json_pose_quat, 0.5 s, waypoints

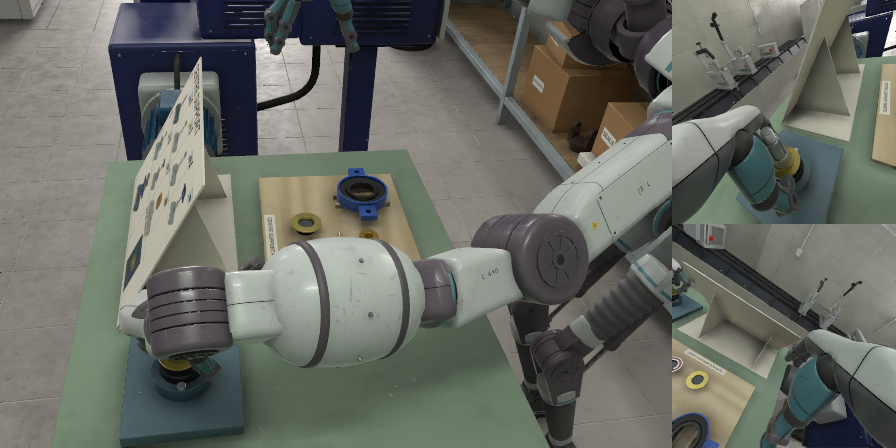R 693 -85 1198, 0 0 -100, 100 0 0, 119, tips 21 -14 152, 30 130 154, 6 130 155. L 932 439 972, -17 -17 -97, -75 66 2, 31, tips 24 -23 138, 24 -94 139, 9 -56 79. Base. Camera 842 1037 1658, -15 -78 -61, -99 14 5
{"right": {"position": [0.693, -0.085, 1.198], "rotation": [0.000, -0.707, -0.707, 0.000], "gripper": 0.119, "thumb": [0.021, -0.014, 0.152], "index": [0.030, 0.130, 0.154], "middle": [0.006, 0.130, 0.155]}, "left": {"position": [0.932, 0.439, 0.972], "rotation": [0.113, 0.408, -0.905, 0.042], "gripper": 0.031, "thumb": [0.024, -0.023, 0.138], "index": [0.024, -0.094, 0.139], "middle": [0.009, -0.056, 0.079]}, "base": [0.000, 0.000, 0.000]}

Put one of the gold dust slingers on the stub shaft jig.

{"left": {"position": [0.932, 0.439, 0.971], "rotation": [0.114, 0.408, -0.905, 0.041], "gripper": 0.044, "thumb": [0.019, -0.014, 0.150], "index": [0.021, -0.103, 0.153], "middle": [0.009, -0.055, 0.089]}}
